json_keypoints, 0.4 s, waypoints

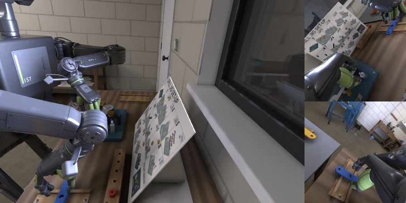R 438 -332 53, 0 0 -100, -96 -27 0, 37, tips 15 21 125, 24 73 125, 7 73 125, -10 40 66, -21 39 59. L 352 -31 98, 2 -1 -100, -97 25 -2, 26, tips 15 -26 124, 24 -68 126, 7 -68 126, -10 -41 63, -22 -39 58. Base. Camera 730 -585 478, -17 89 -43, 98 21 6
{"right": {"points": [438.4, -332.1, 173.4, 465.5, -324.5, 53.4, 410.7, -339.5, 53.5], "thumb": [14.9, 20.8, 124.6], "index": [24.2, 72.7, 125.4], "middle": [6.6, 72.5, 125.2], "ring": [-9.8, 40.0, 65.9], "little": [-21.3, 39.0, 59.4]}, "left": {"points": [349.7, -29.5, 218.4, 329.3, -25.0, 97.9, 374.2, -36.7, 98.9], "thumb": [15.0, -26.2, 124.4], "index": [24.2, -67.6, 125.9], "middle": [6.8, -67.6, 125.7], "ring": [-9.9, -40.9, 62.6], "little": [-21.6, -39.1, 57.8]}, "base": [0.0, 0.0, 0.000]}

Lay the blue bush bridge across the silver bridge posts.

{"right": {"points": [438.8, -331.7, 173.9, 466.0, -324.0, 53.9, 410.9, -339.1, 54.0], "thumb": [14.9, 20.9, 124.6], "index": [24.1, 72.7, 125.4], "middle": [6.7, 72.6, 125.2], "ring": [-9.8, 39.9, 65.8], "little": [-21.0, 39.0, 59.4]}, "left": {"points": [423.5, 96.9, 241.8, 402.2, 91.8, 121.5, 448.3, 102.3, 122.1], "thumb": [15.0, -26.3, 124.4], "index": [24.2, -68.2, 125.9], "middle": [6.8, -68.1, 125.7], "ring": [-9.9, -40.2, 66.0], "little": [-21.6, -39.2, 59.3]}, "base": [-0.1, -0.1, 0.000]}
